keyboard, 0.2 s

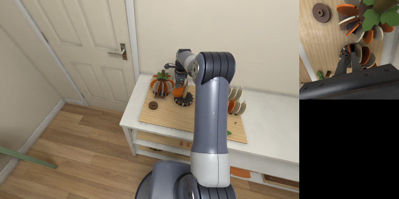R 183 610 596, 1 100 1, 2 -1 100, 15. Base. Camera 1588, 0 79 61, 100 0 0

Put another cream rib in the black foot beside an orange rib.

> d4 r37 s3 q2
